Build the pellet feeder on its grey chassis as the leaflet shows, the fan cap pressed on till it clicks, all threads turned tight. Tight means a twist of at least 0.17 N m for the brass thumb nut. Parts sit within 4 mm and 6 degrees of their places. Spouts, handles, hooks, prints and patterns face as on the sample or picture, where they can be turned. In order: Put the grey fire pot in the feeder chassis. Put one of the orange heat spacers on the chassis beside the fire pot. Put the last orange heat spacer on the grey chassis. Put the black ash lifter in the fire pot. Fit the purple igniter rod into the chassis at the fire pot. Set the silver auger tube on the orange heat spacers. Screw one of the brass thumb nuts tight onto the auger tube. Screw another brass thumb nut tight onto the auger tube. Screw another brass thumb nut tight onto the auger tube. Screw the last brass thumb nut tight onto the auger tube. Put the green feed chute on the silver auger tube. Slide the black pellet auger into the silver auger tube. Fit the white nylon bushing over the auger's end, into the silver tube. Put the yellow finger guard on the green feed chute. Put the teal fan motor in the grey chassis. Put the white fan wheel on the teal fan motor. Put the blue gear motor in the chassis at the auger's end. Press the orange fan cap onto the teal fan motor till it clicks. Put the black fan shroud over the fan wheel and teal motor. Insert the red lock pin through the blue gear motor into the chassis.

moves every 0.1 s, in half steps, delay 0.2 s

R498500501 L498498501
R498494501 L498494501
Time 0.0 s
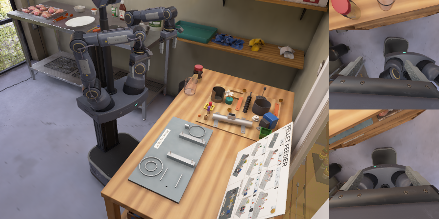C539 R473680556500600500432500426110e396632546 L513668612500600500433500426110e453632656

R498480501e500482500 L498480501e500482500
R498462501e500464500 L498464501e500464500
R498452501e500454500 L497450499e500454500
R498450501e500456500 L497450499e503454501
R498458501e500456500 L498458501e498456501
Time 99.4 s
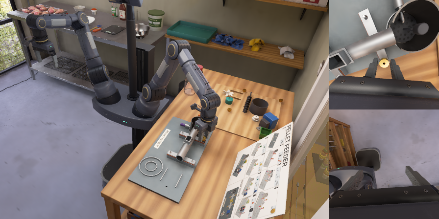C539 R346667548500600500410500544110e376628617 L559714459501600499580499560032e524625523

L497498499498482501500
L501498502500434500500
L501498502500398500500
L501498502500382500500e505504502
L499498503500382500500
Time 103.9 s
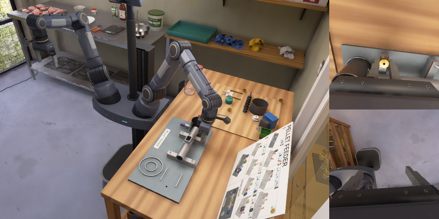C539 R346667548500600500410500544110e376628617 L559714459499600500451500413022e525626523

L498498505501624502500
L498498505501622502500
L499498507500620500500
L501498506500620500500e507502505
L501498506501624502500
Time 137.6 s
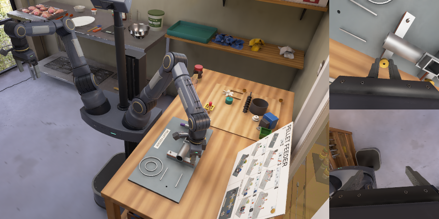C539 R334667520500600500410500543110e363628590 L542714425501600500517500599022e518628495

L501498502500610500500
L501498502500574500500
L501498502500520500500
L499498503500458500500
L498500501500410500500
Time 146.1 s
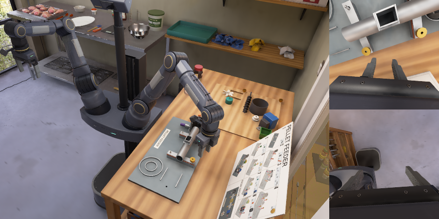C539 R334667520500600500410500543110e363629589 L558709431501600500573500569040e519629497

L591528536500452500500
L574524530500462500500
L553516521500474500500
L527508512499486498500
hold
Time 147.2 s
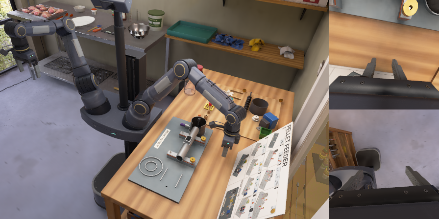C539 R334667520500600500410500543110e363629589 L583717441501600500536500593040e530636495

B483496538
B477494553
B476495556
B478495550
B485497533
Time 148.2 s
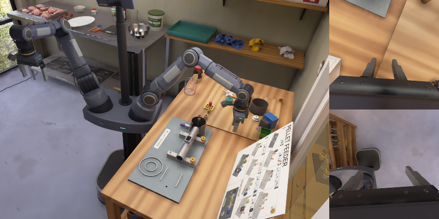C539 R345668510500600500403500523110e359629585 L605716486501600500516500599040e542636527

B476499551
B482499538
B492500519
hold
hold
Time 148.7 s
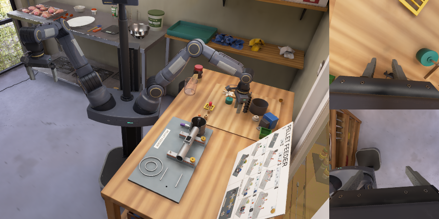C539 R357667507500600500400500507110e358628581 L618716526501600500499500600040e548636554

hold
hold
hold
hold
hold
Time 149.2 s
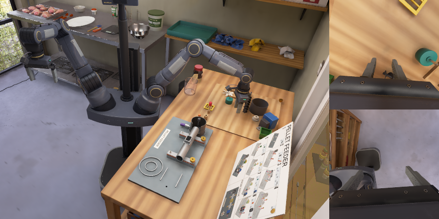C539 R357667505500600500400500507110e358628581 L618717525501600500499500600040e549636555

L508494523500486500500
L520488548500470500500
L533484575500454500500
L542484591500444500500
L548488602500438500500
L549494603500436500500
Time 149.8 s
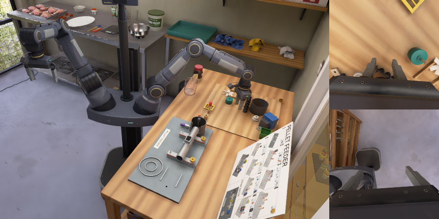C539 R357667505500600500400500507110e358628581 L621715533501600500481500598040e549636557

L547498604500436500500
L548500606500434500500
L547500604500436500500
L546504603500436500500
L541508601500436500500
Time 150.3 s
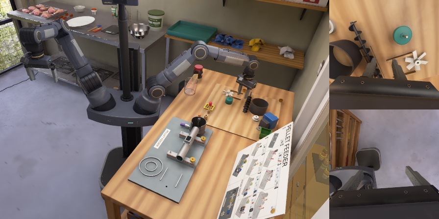C539 R357667505500600500400500507110e358628581 L634713559500600500431500572040e556643562

L535514595500438500500
L531512576502452499500
L527510549502472499500
L517504522500488500500
hold
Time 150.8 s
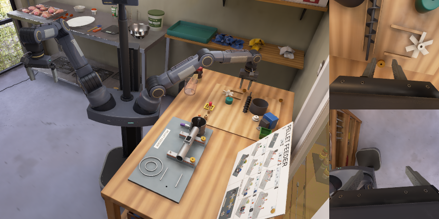C539 R357667506500600500400500507110e358628581 L644716584500600500404500527040e567659570

hold
hold
hold
hold
L497496499
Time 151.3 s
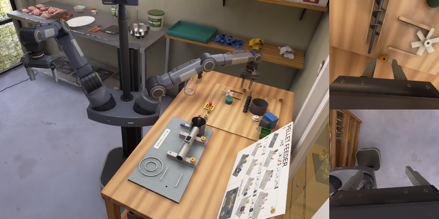C539 R357667506500600500400500507110e358628581 L647717587500600500402500522040e570665572

hold
hold
hold
L497512499
L496524497
L497528499
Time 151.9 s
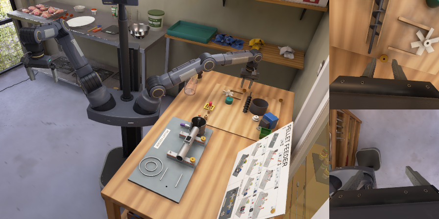C539 R357667506500600500400500507110e358629581 L647716587500600500402500522040e570665572

L497524499
L498516501
hold
hold
hold
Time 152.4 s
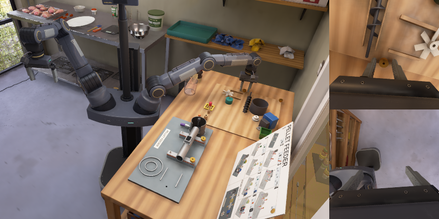C539 R357667506500600500400500507110e358629581 L646722586500600500402500522040e570664572

L497498499502500499460
hold
L497496499500500500500
hold
hold
hold
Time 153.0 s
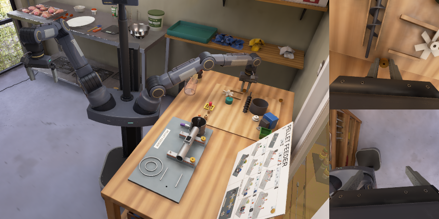C539 R357667506500600500400500507110e358629581 L646722586500600500402500522024e569663571

L497488499
L493468499
L485448486500492500500
L472436463500480500500
L463442434500466500500
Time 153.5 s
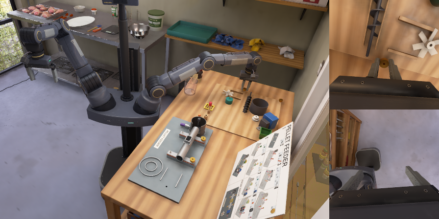C539 R357667506500600500400500507110e358629581 L646719586500600500402500521024e569663571

L455454413500454500500
L449466405500448500500
L443470403500444500500
L438472406500444500500e442438466
L435474408500446500500
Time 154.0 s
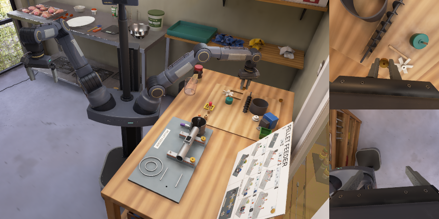C539 R357667505500600500400500507110e358629581 L636707567500600500401500486024e559646562

L433476409498446501500
L430478413498446501500
L427482415499444503500
L425482416501444502500
L428484417500444500500
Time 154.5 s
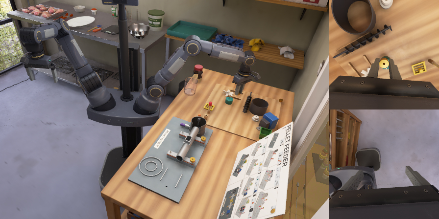C539 R357667505500600500400500507110e358628581 L619701544500600500419500441024e544632554

L428484417500444500500
L426484418498444501500
L423484420498444501500
L419484422500444500500
L417484425500442500500
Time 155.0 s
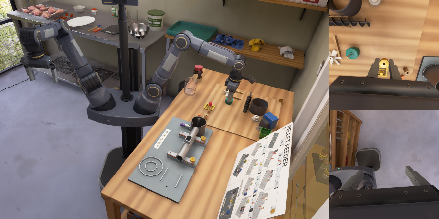C539 R357667505500600500400500507110e358628581 L601698522500600500457500410024e531625552

L414484429500442500500
L412484430498440501500
L413484432498440501500
L413484432498440501500
L413484432500442500500
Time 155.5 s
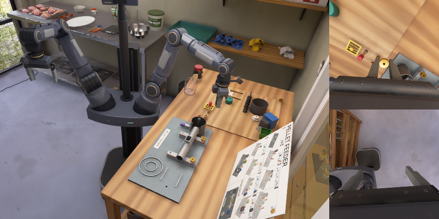C539 R357667505500600500400500507110e358628581 L579694503500600500506500400024e523622555

L413484432500442500500
L411490435498440501500
L410498438498438501500
L408512442499436503500
L411530447500438500500
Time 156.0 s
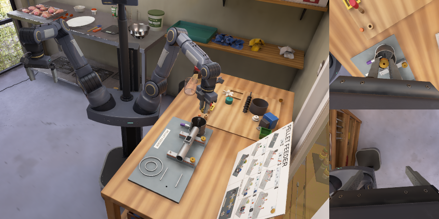C539 R357667505500600500400500507110e358628581 L556691485501600500555500417024e523622555

L416550453500442500500
L430564461498452501500
L450568473498466501500e535518469
L473562485498482501500
L494542497498492501500
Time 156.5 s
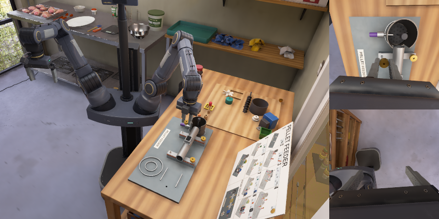C539 R357667505500600500400500507110e358628581 L536702472500600500588500452024e529625549

L498518501
L499502503
hold
hold
hold
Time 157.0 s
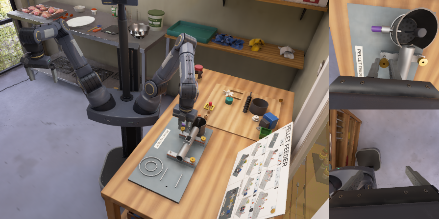C539 R357667505500600500400500507110e358628581 L534709471500600500590500456024e534627546

hold
L503500505
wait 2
L501498502
hold
L501498502500498500500
L499500503500486500500
L498500501500474500500
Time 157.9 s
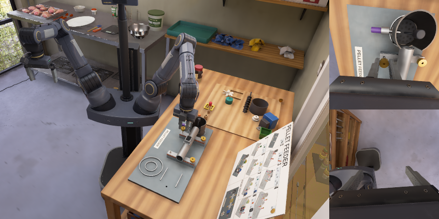C539 R357667505500600500400500507110e358628581 L534710472500600500590500456024e533627546

L498502501500468500500
L501502502499470498500
L502508503499480498500
L499514503500492500500
L498518501
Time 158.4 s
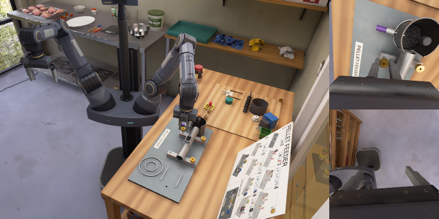C539 R357667505500600500400500507110e358628581 L534710471500600500597500476024e533627546

L500516500
L501510502
hold
hold
L500500500500548500500
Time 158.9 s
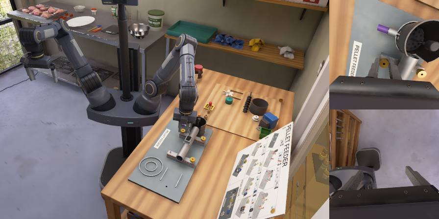C539 R357667505500600500400500507110e358628581 L534714472500600500598500479024e534627545

L500500500498596501500
L500500500498618501500
L500500500500620500500e511506503
L500500500500620500500
L500500500498620501500
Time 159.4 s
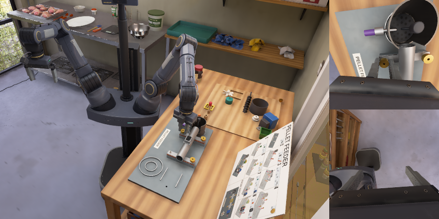C539 R357667505500600500400500507110e358628581 L534714472500600500573500432024e534627545

L498500501498622501500
L498500501498620501500e513506502
L498500501500622500500
L498500501500620500500
L499500503500624500500
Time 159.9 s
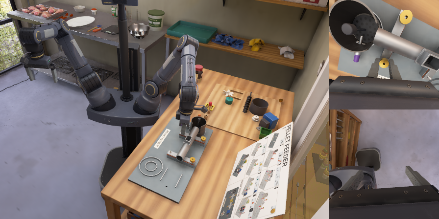C539 R357667505500600500400500507110e358628581 L534714471500600500475500403024e537629545

L499500503500622500500e517510502
L499500503500622500500
L499498503500620500500
L499498503500622500500e522514502
L499498503500622500500
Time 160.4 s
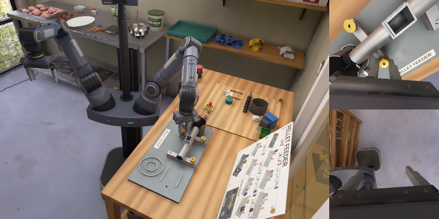C539 R357667505500600500400500507110e358628581 L534714471500600500403500475024e541631545

L499498503500622500500
L501498502501622502500e530522499
L501498502501624502500e537528500
L501498502500622500500
L501498502500622500500e541536500
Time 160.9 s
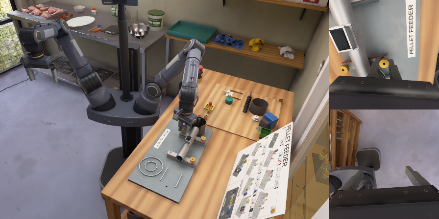C539 R357667505500600500400500507110e358628581 L534714471500600500432500574024e546635546

L501498502500620500500
L501498502500620500500
L501498502500622500500e543546494
L501498502500622500500
L503498501500620500510
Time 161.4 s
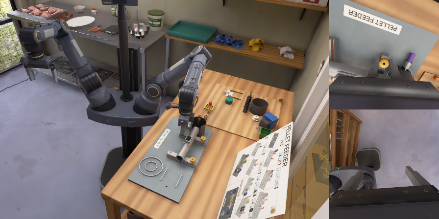C539 R357667505500600500400500507110e358629581 L534714471500600501532499595024e556644545

L503498501500622500508
L503498501500614500500e534550488
L501498502498572501500
L499500503500524500500
L499500503500458500500
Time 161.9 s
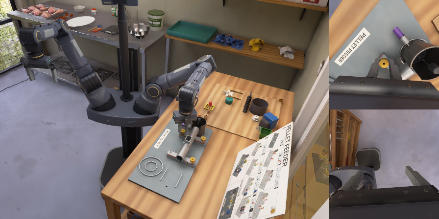C539 R357667505500600500400500507110e358629581 L534714471501600500598499519032e566656543

L497498502500410500500
L498498501500384500500
L498498501500380500500e465454508
L498498501500382500500
L499500503500382500500
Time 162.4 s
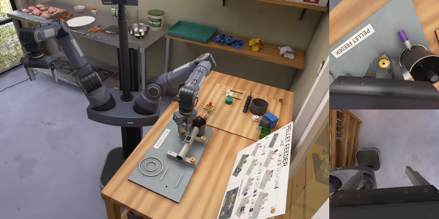C539 R357667505500600500400500507110e358628581 L534714471501600500584499554032e563651544

L499498503500380500500
L499498503500382500500e463464504
L500498500500380500500
L500500500500382500500
L500498500500382500500e466472501
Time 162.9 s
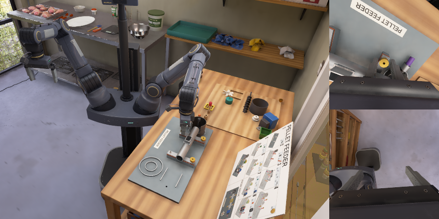C539 R357667505500600500400500507110e358628581 L534714471500600501494499600032e553640545

L499498503500380500500
L501498502500380500500e475482500
L499498503500382500500
L501498502500380500500
L501500502500380500500
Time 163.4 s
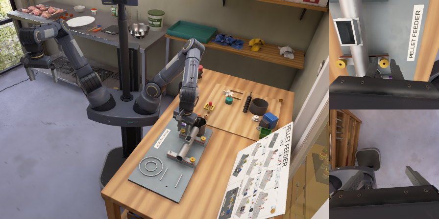C539 R357667505500600500400500507110e358629581 L534714471500600501410500544032e544633545

L501500502500382500500e487492501
L499498503500382500500
L499498503500382500500
L499498503500380500500
L499500503500380500500
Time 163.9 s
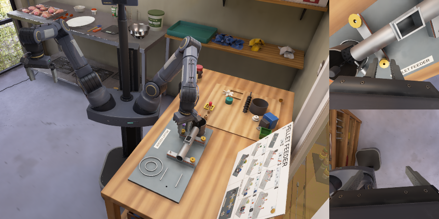C539 R357667505500600500400500507110e358629581 L534714471499600500417500444032e539630545

L501500502500382500500e494496501
L501498502500382500500
L502498503500380500484
L499498503500382500500
L497500504500388500500
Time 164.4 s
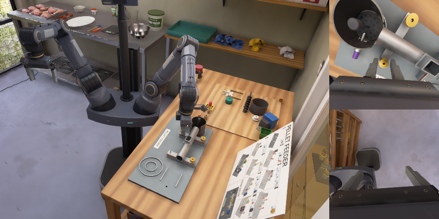C539 R357667505500600500400500507110e358629581 L534714471500600500509500400032e536629545

L499500503500428500500
L501498502500472500500
hold
hold
L501498502500500500492
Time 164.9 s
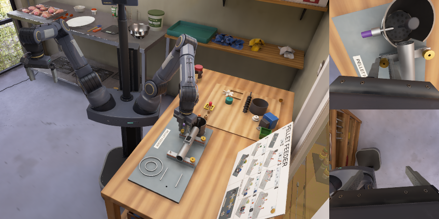C539 R357667505500600500400500507110e358629581 L534714471500600500574500433022e534628545

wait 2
L501498502500548500500e508502502
L501498502500594500500
L501498502500616500500
L501498502500620500500
L501498502498620501500e511506503
L501498502498620501500
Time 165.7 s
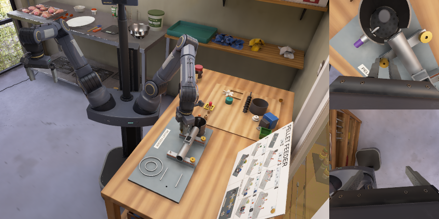C539 R357667505500600500400500507110e358628581 L534714471500600500531500405022e536628545

L501498502500620500500
L501498502500620500500
L501498502500618500500e514508501
L501498502498620501500
L501498502498620501500e520512503
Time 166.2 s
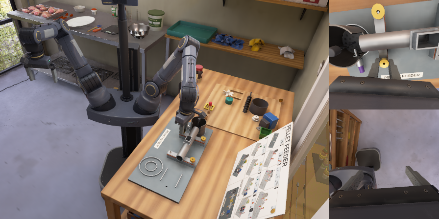C539 R357667505500600500400500507110e358629581 L534714471499600500433500426022e538630545

L501498502498622501500
L501498502498622501500
L501498502498620501500e523516501
L501498502500620500500
L501498502500620500500
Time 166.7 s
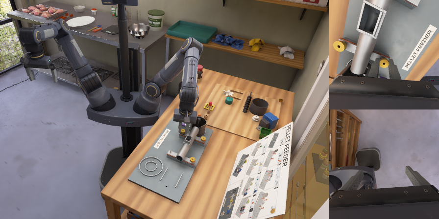C539 R357667505500600500400500507110e358629581 L534714471500600501403500523022e543632545

L501498502500618500500e531524501
L501498502500618500500
L501498502500620500500e539534501
L501498502500620500500
L501498502500618500500
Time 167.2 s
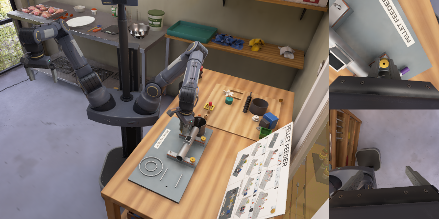C539 R357667505500600500400500507110e358629581 L534714471500600501472499596022e550638545

L501498502500618500500e541544495
L501498502500622500500
L501498502500618500510
L501498502500620500500
L501498502500612500500e534550488
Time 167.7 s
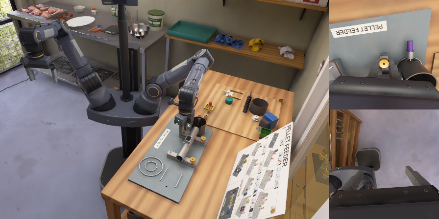C539 R357667505500600500400500507110e358629581 L534714471501600500570499571022e560648545

L501498502500572500500
L499500503501522502500
L497500504500458500500
L497498502500410500500
L498498501500384500500
